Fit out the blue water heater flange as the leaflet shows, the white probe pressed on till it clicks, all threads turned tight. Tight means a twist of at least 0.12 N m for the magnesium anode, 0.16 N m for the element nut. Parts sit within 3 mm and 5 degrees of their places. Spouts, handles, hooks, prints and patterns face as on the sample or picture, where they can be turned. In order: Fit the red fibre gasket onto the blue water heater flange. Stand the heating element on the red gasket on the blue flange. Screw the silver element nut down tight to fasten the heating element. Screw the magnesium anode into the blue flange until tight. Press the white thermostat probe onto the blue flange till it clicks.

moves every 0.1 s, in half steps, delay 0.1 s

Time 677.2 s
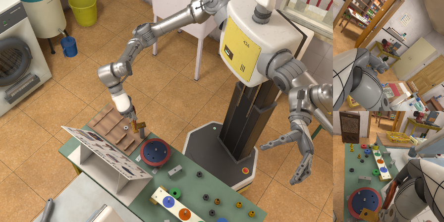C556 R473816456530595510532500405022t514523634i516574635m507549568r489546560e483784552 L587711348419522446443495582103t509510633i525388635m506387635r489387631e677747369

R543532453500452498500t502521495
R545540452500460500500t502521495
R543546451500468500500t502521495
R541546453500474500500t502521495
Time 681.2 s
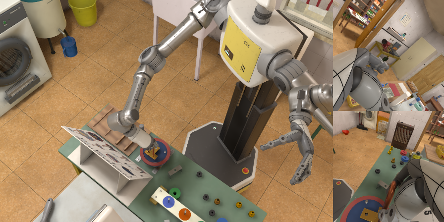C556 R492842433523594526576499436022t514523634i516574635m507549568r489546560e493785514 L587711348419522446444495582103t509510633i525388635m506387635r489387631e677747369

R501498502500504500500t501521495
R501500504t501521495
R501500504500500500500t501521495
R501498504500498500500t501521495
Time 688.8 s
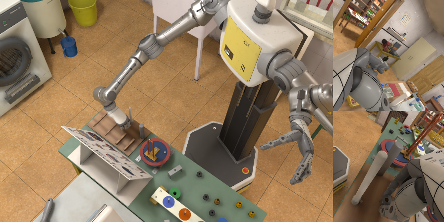C556 R455874477506600506569500428010t515531634i517567636m507548574r489543565e491795546 L587710348419522446444495582103t509510633i525388635m506387635r489387631e677747369

R501498502t501517495m500500497r500501497
Rt501517495m500500497
R501494502t501517495m500500497r500501498
R501476502t501517495m500501498r500502499
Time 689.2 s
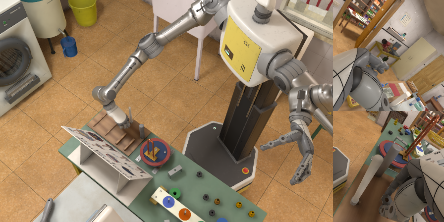C556 R455873477507600506569500428010t515531634i517567635m507548570r489545561e491794546 L587711348419522446444495582103t509510633i525388635m506387635r489387631e677747369

R504454501t501517495
R509432498500506500500t501517495m500501499
R515420491500514500500t501517495
R525416482500530500500t501517495
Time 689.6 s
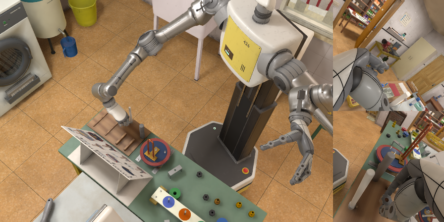C556 R456865477506600506568500426011t515531634i517567635m507549568r489547560e490793552 L587711348419522446444495582103t509510633i525388635m506387635r489387631e677747369

R535422474500544498500t501517495
R540440471499554498500t501517495
R540462471498558500500t501517495
R541478469498558500500t501517495
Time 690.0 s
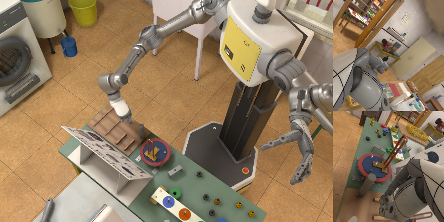C556 R462849471508600504544501410011t515531634i517567635m507549568r489547560e492795563 L587710348419522446444495582103t509510633i525388635m506387635r489387631e677747369

R538486470498558500500t501517495
R538494470498558500500t501517495
R540500471498556500500t501517495
R540504471500556500500t501517495
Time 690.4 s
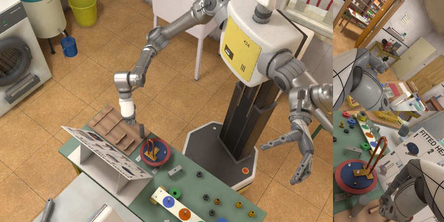C556 R470846464509600500502500400011t515531634i517567635m507549568r489547560e501804567 L587711348419522446444495582103t509510633i525388635m506387635r489387631e677747369

R538508472500558500500t501517495
R540512473500558500500t501517495
R540514471500556502500t501517495
R540518471501556502500t501517495
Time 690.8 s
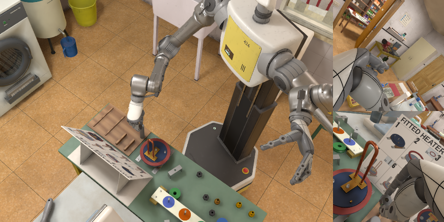C556 R478847458509600496461500408011t515531634i517567635m507549567r489547560e516816562 L587711348419522446444495582103t509510633i525388635m506387635r489387631e677747369

R540522471502558500500t501517495
R540526471502558500500t501517495e565528446
R543530469502558500500t501517495e531512458
R540534471501556502500t501517495e516504461
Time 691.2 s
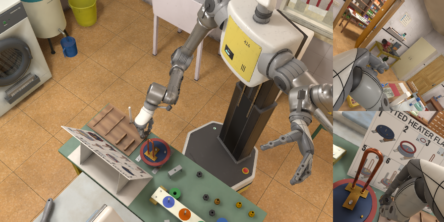C556 R486851451507600493426500432011t515531634i517567635m507549567r489547560e532824551 L587711348419522446443495582103t509510633i525388635m506387635r489387631e677747369

R538536470500552502500t501517495e513502456
R536538472500546500500t501517495e513500456
R531540477500538500500t501517495e508498459
R522536485500524500500t501517495e498496475
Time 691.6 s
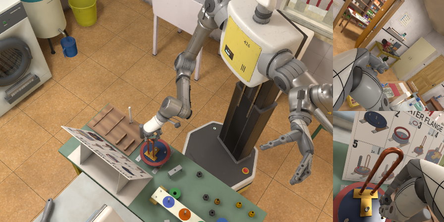C556 R494859444503600491406500465011t515531634i517567635m507549567r489547560e536825543 L587711348419522446443495582103t509510633i525388635m506387635r489387631e677747369

R514530493500510500500t501517495e497496487
R506518500t501517495e500498494
Rt501517495e501500496
R501498504500500500500t501517495
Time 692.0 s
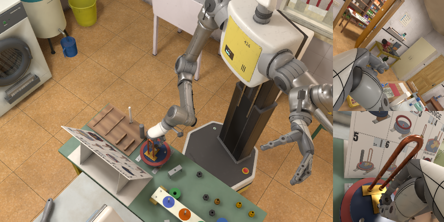C556 R497866441502600491403500476011t515531634i517567635m507549567r489547560e536825539 L587711348419522446444495582103t509510633i525388635m506387635r489387631e677747369

Rt501517495
Rt501517495
R500502502t501517495
R500504502502502500500t501517495
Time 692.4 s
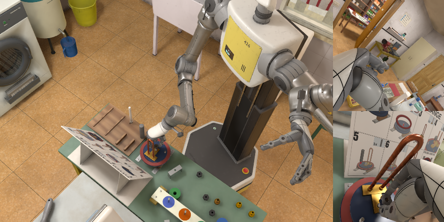C556 R497866441502600492403500476011t515531634i517567635m507549567r489547560e536825539 L587711348419522446444495582103t509510633i525388635m506387635r489387631e677747369

R500504502t501517495
R500504500t501517495
R502506500t501517495
R501506502t501517495
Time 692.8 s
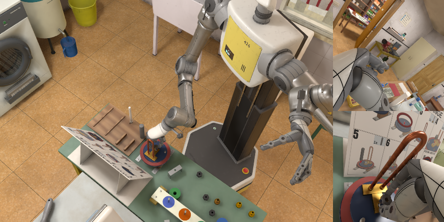C556 R497867441502600493403500477011t515531634i517567635m507549567r489547560e537825538 L587711348419522446444495582103t509510633i525388635m506387635r489387631e677747369

R501506504t501517495
R499506504t501517495
Rt501518495
Rt501518495
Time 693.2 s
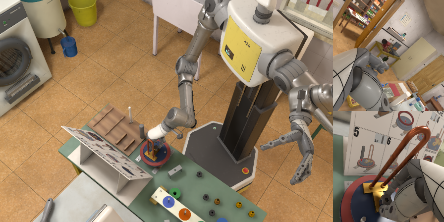C556 R497869441502600493403500477011t515531634i517567635m507549567r489547560e537825539 L587711348419522446444495582103t509510633i525388635m506387635r489387631e677747369

Rt501518495
R501498502t501518495
Rt501518495
Rt501518495
Rt501518495
Rt501518495
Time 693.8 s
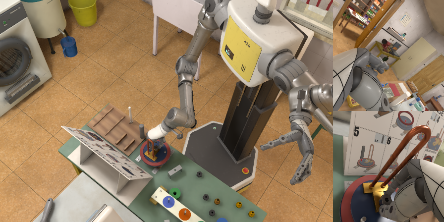C556 R497869441502600492403500477011t515531634i517567635m507549567r489547560e537825539 L587711348419522446444495582103t509510633i525388635m506387635r489387631e677747369

R500500500t501518495
Rt501518495
R501498502t501518495
Rt501518495
R501500502500500502500t501518495
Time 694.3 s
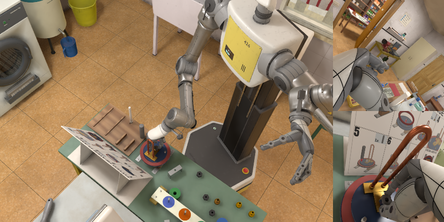C556 R497869441502600492403500477011t515531634i517567635m507549567r489547560e537825538 L587711348419522446444495582103t509510633i525388635m506387635r489387631e677747369

R501506502501500504500t501518495
R501506502501508502500t501518495
R501502502500524500500t501518495i502484495
R501500502500536500500t501518495
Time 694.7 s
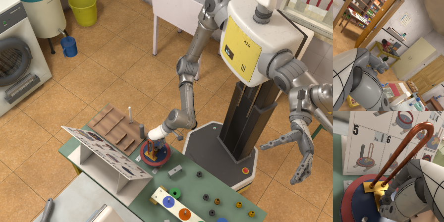C556 R497870441500600493402498481011t515531634i517567635m507549567r489547560e538825538 L587710348419522446444495582103t509510633i525388635m506387635r489387631e677747369

R501500502500546500500t501518495e522496452
R501500502500548500500t501518495e501488453
R501500502500548502500t501517494e486484455
R501500502501542502500t501517494e480482458
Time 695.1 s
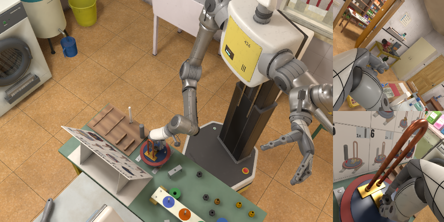C556 R497870441498600493401499514010t515532634i516567636m507549567r489547560e542824529 L587711348419522446444495582103t509510633i525388635m506387635r489387631e677747369

R501500502502534500500t501517494i503483494e480484464
R500500502500524498500t501517495
Rt501517495
Rt501517495
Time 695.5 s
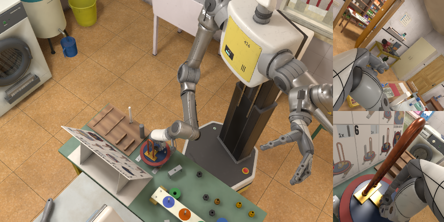C556 R497870441496600494406499535010t515531634i517567635m507549567r489547560e539822523 L587711348419522446444495582103t509510633i525388635m506387635r489387631e677747369

Rt501517495
Rt501517495
R501498502495500503500t500509498i501492498e486496505
R501498504488500505500t500501500i500500501e476498523
R500500506480500507500t500499500i500501500
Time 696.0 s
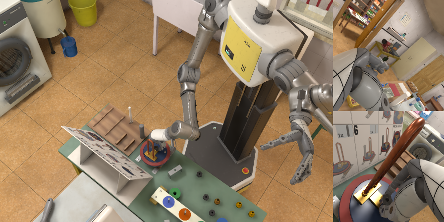C556 R497870441495600493406498535011t515531634i517567635m507549567r489547560e538821523 L587710348419522446444495582103t509510633i525388635m506387635r489387631e677747369

R502500509471498509500e495514552
R504500509462498513500t500500499i500501499e500516564
R503500511457498516500t500499500
R503500511457498514500t500497500i500503500
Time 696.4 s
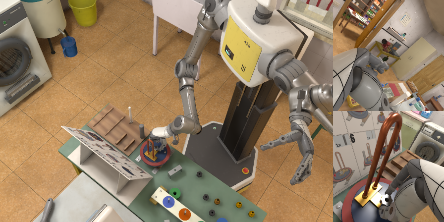C556 R497870442488596473406498535014t515529634i517569636m507549567r489547560e536824534 L587711348419522446444495582103t509510633i525388635m506387635r489387631e677747369

R504502509462500511500
R502502507471500509500
R501500504478498507500t500500501i500502500m500499505r500498504
R503500503486498505500t500501500m500498508r500497507
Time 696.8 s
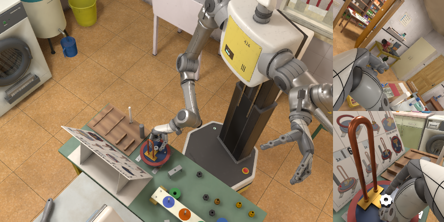C556 R497870442480584449406499535018t515527634i517572636m507549567r489547560e538826546 L587710348419522446444495582103t509510633i525388635m506387635r489387631e677747369

R508500502493500502500m500499509r500497507
R521498507t500501500r500499506
R538498520m500500505r500500504e515506516
R517498531m500500502r500500503
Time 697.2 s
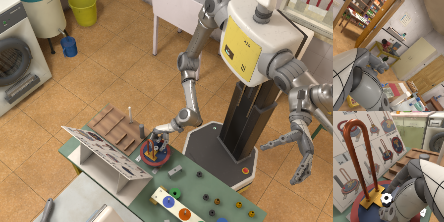C556 R499870442479580444406500534017t515527634i517575636m507547576r489544568e540827549 L587711348419522446444495582103t509510633i525388635m506387635r489387631e677747369

R466500537i500494499m500500502
R446500517
R468500482i499500500
R484498459m499500501e485494453
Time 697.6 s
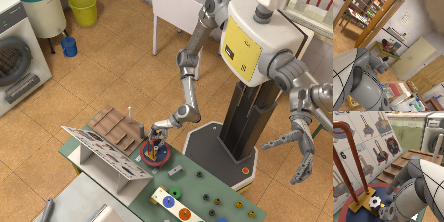C556 R496870447479580443406500534017t515528634i517573635m507547579r489544571e538827554 L587710349419521446444495582103t509510633i525388635m506387635r489387631e677747369

R473496452e478490447
R488500458t502510499e491494452
R535500466t502512499e520502462
R556498489e531508485
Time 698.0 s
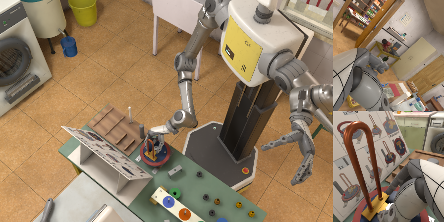C556 R493871438479580444406500534020t514524635i516574636m506547580r489544571e536825545 L587711348419522446443495582103t509510633i525388635m506387635r489387631e677747369

R539496524t500501500e518508517
R522498545t500498500
R525500548i500497499
R510500544i501492499
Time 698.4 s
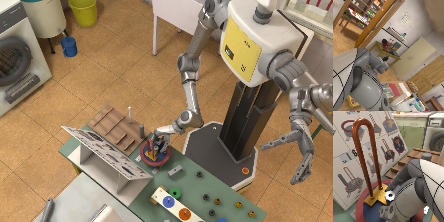C556 R500870441479580444406499534018t515529634i516580636m506547580r489544571e540827547 L587710348419522446444495582103t509510633i525388635m506387635r489387631e677747369

R464500538t500499500i501490498e477494533
R444500517i500496499e465490510
R466500481i499500500e479492476
R484498459e491494454
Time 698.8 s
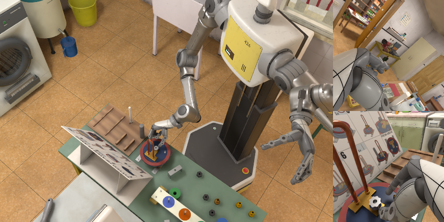C556 R496871447479580443406500534015t515528634i517572635m506547580r489544571e537826554 L587710348419521446444495582103t509510633i525388635m506387635r489387631e677747369

R475496452e486492447
R488498458t502510499e495496453
R535500466t502512499e520504462
R556498489t501507499e529508485
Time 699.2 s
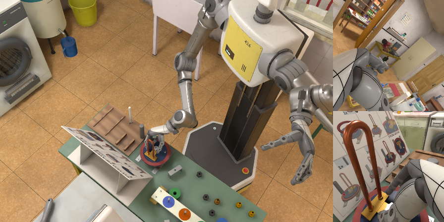C556 R493871438479580444406500534020t514524635i516574635m506547580r489544571e536825545 L587711348419522446443495582103t509510633i525388635m506387635r489387631e677747369

R539498524t500501500
R520498544t500498500
R525500548
R512500544i500493499
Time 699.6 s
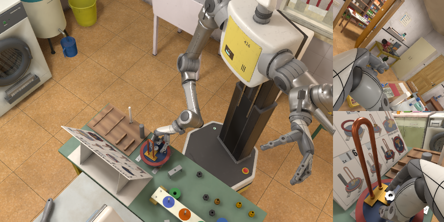C556 R500870441479580444406499534018t515530634i516579636m506547580r489544571e540827547 L587710348419522446444495582103t509510633i525388635m506387635r489387631e677747369

R465500541t500499500i501491498e477494533
R444500517i501496499e464490512
R466500481i500499500e477492476
R484498459i500501500
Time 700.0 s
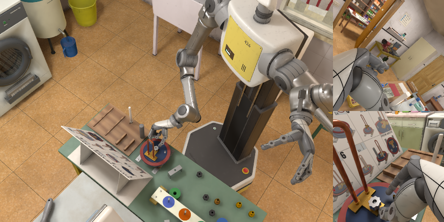C556 R496871447479580443406500534015t515528634i517572635m506547580r489544571e537826554 L587710349419521446444495582103t509510633i525388635m506387635r489387631e677747369

R475496452t501505500
R488498458t502510499i500501500
R535500466t502512499
R557498487e527508484
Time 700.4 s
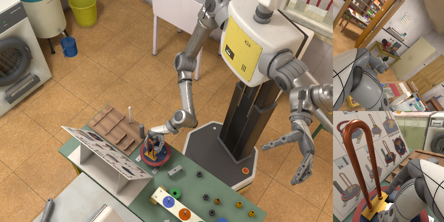C556 R493871438479580444406500534020t514524635i517573635m506547580r489544571e536825545 L587711348419522446443495582103t509510633i525388635m506387635r489387631e677747369

R539498524t500501500e512506517
R519500546t500498500i500497500
R525500548i499497500
R510500544i499493499
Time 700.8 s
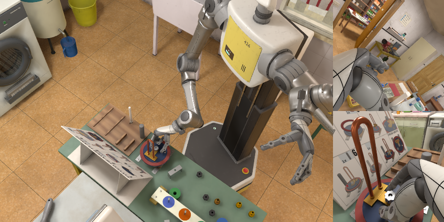C556 R500871441479580444406499534018t515529634i517580636m506547580r489544571e539827548 L587710348419522446444495582103t509510633i525388635m506387635r489387631e677747369

R464500538i500491499
R444500517e467490510
R468498480i500499500e475492475
R484498459i500501500e487494453
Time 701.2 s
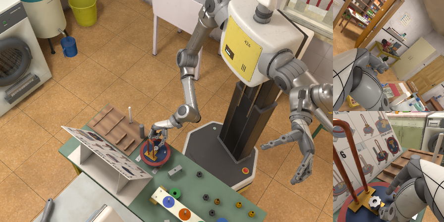C556 R496871447479580443406500534016t515528634i516573635m506547580r489544571e537826554 L587710348419521446444495582103t509510633i525388635m506387635r489387631e677747369

R475496452e486492449
R488498458t502510499e495496453
R535500466t502512499e520504462
R556498489t501507500
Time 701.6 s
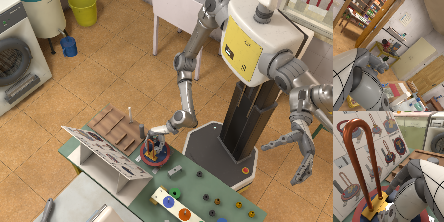C556 R493871438479580444406500534020t514524634i517573635m506547580r489544571e535825545 L587711348419522446443495582103t509510633i525388635m506387635r489387631e677747369

R539498524t500501500
R522498545t499498500
R525500548
R510500544i500493499e501502537
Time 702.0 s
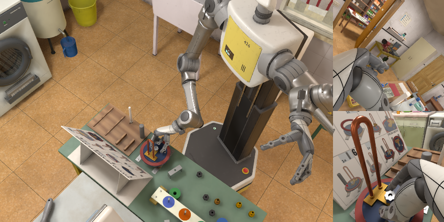C556 R500871441479580444406499534018t515530634i517579636m506547580r489544571e540827547 L587710348419522446444495582103t509510633i525388635m506387635r489387631e677747369

R464500538t500499500i500491498e473492532
R444498517i500495499
R468498482i499500500
R484498459
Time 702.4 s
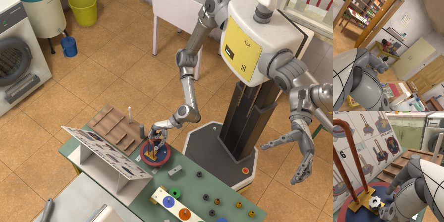C556 R496871447479580443406500534016t515528634i517572635m506547580r489544571e537826554 L587710348419522446444495582103t509510633i525388635m506387635r489387631e677747369

R475498452t501505500
R490500458t502510499e491494452
R535500466t502513499e516502461
R552498488t501507499e527508482
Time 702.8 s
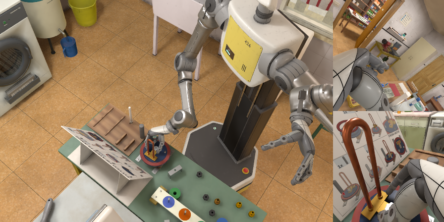C556 R493871438479580444406500534020t514524635i516574635m506547580r489544571e535825545 L587711348419522446443495582103t509510633i525388635m506387635r489387631e677747369

R528496521t500501500e513506516
R499498539t500498500
R490500531i500499500
R494498515
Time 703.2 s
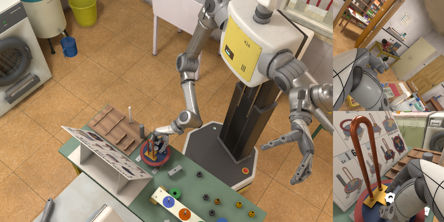C556 R498871440479580444406499534015t515530634i516575636m506547580r489544571e538826547 L587710348419521446444495582103t509510633i525388635m506387635r489387631e677747369

R497498505t500499500
Ri500499500
hold
hold
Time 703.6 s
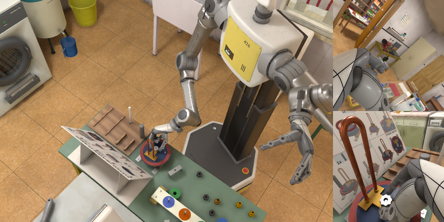C556 R497871442479580444406500534017t515528634i516575636m506547580r489544571e538826549 L587711348419522446444495582103t509510633i525388635m506387635r489387631e677747369

R508498502
R514498501
R530498512
R534500527
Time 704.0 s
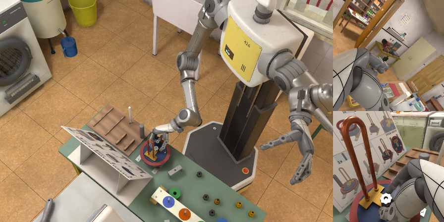C556 R499871442479580444406500534017t515528634i516574636m506547580r489544571e539826549 L587710348419522446444495582103t509510633i525388635m506387635r489387631e677747369

R495500536e493498529
R449500531i500495499e467490525
R451500500i500498499e470492495
R477500467i500499500e487496462
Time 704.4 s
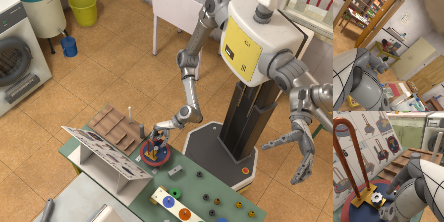C556 R498871448479580444406499534017t515528634i516574636m506547580r489544571e538826554 L587710348419521446444495582103t509510633i525388635m506387635r489387631e677747369

R483496454e490494450
R476498455500502500500e486492449
R510498461t502511499e506498458
R552498474t502510499e529506468
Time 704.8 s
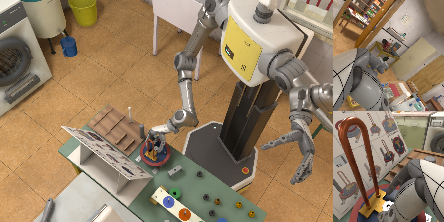C556 R493871440479580444406500534023t514521635i516574636m506547580r489544571e535825546 L587711348419522446443495582103t509510633i525388635m506387635r489387631e677747369

R549498508t501503500
R526498535t500499500
R521498549
R525500548
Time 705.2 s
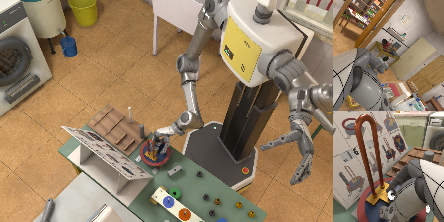C556 R500871439479580444406500535017t515530634i517578636m506547580r489544571e539826546 L587711348419522446444495582103t509510633i525388635m506387635r489387631e677747369

R489500543i500491498e491500537
R447498532i500492498e467490527
R451500500i500498499e470490495
R480500466i500501500e487494462
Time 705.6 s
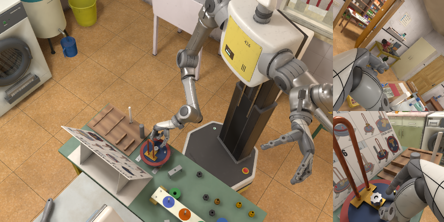C556 R498871448479580444406500535016t515528634i516573635m506547580r489544571e538826554 L587710348419521446444495582103t509510633i525388635m506387635r489387631e677747369

R483498454e490496450
R474498454e488494450
R510498461t502511499e506498458
R552498472t502511499e529506468
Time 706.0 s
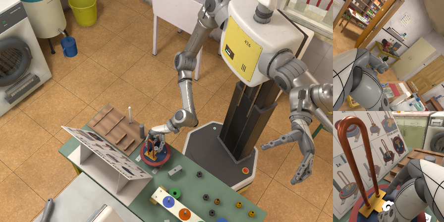C556 R493872440480580444406500534024t514521635i517574635m506547580r489544571e535825546 L587711348419522446443495582103t509510633i525388635m506387635r489387631e677747369

R549498508t501504500e526508502
R526498537t500499500i500496500e513506532
R521498549e510506544
R526500546i499494499
